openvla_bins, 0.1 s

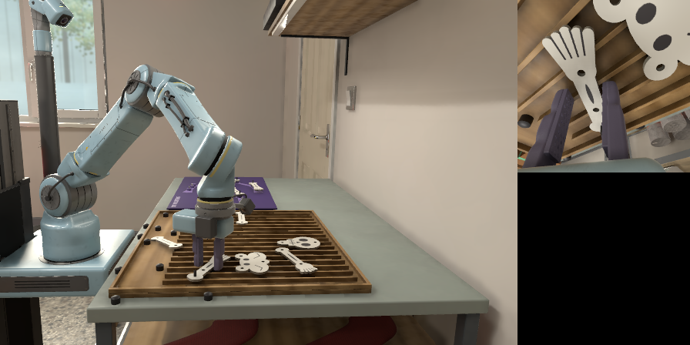R -78 161 706, -2 98 18, 92 8 -37, 29. Base. Camera 1173, 2 -98 -18

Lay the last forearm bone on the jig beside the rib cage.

128 128 128 128 128 128 50 128 128 128
